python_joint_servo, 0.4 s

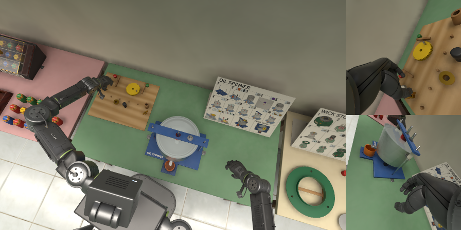R joints 79 87 -88 112 112 -53 -46, 424 -328 969, 0 0 -100, 49 87 0, 28, tips 13 19 104, 18 60 106, 3 60 105, -11 60 102, -23 62 92. L joints 102 79 -127 87 79 -28 5, 520 508 900, 3 18 -98, -99 16 0, 19, tips 12 -18 104, 13 -61 105, 5 -37 63, -8 -34 56, -18 -33 50. Torso joints 737. Base. Camera 159 -107 2055, 33 15 -93, 50 -86 3
right.servo_j([1.382, 1.526, -1.543, 1.960, 1.954, -0.923, -0.800])
right.gripper.move(0.028)
right.move_thumb(0.013, 0.019, 0.104)
right.move_index(0.018, 0.060, 0.106)
right.move_middle(0.003, 0.060, 0.105)
right.move_ring(-0.011, 0.060, 0.102)
right.move_little(-0.023, 0.062, 0.092)
left.servo_j([1.780, 1.379, -2.211, 1.525, 1.382, -0.495, 0.079])
left.gripper.move(0.019)
left.move_thumb(0.012, -0.018, 0.104)
left.move_index(0.013, -0.061, 0.105)
left.move_middle(0.005, -0.037, 0.063)
left.move_ring(-0.008, -0.034, 0.056)
left.move_little(-0.018, -0.033, 0.050)
torso.move(0.737)
base.move(0.000, 0.000, 0.000)

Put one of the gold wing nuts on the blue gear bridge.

right.move_ring(-0.011, 0.059, 0.102)
right.move_little(-0.024, 0.063, 0.092)
left.servo_j([1.532, 1.279, -2.120, 1.203, 1.925, -0.352, -0.521])
left.move_thumb(0.012, -0.017, 0.104)
left.move_index(0.012, -0.061, 0.105)
